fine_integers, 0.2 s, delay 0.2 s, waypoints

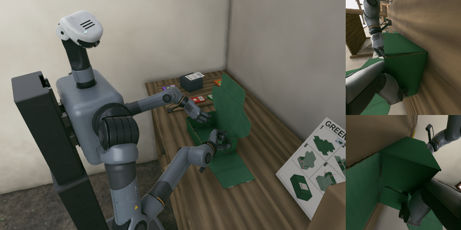R 542 -203 891, 92 -26 -29, 31 94 12, 0, tips 16 36 108, 24 50 109, 6 45 64, -14 43 56. L 580 15 869, 78 -19 -60, 25 97 1, 4, tips 14 -36 122, 24 -56 122, 6 -57 123, -13 -57 120. Base. Camera -70 -776 1613, 41 71 -57, 84 -53 -6
54175,-20292,89070,3812,18313,-1033,0,1591,3629,10760,2413,4958,10927,560,4477,6357,-1358,4302,5607,57953,1548,86865,2832,22017,-1267,363,1425,-3638,12181,2440,-5636,12225,560,-5667,12321,-1349,-5717,12025,0,0,0

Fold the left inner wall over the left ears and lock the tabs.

54460,-20371,88859,3813,18314,-1032,0,2075,5484,9643,2317,3171,9449,560,4479,6348,-1342,4260,5650,58240,1449,86628,2810,22024,-1266,0,2071,-6280,10965,2341,-4647,11827,560,-5059,12021,-1355,-5387,11884,-14,0,-14
